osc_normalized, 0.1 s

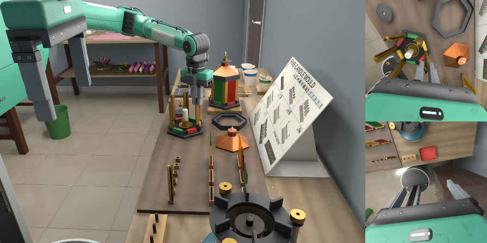R 404 -296 433, 0 0 -100, 0 -100 0, 110. L 561 340 148, 1 -1 -100, 86 -51 1, 13. Base. Camera 594 -660 575, -8 89 -45, 100 7 -3

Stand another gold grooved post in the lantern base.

[0.000, 0.000, 0.000, 0.000, 0.000, 0.000, -1.00, -0.001, -0.001, -0.014, 0.000, 0.000, 0.000, 1.00, 0.000, 0.000, 0.000]
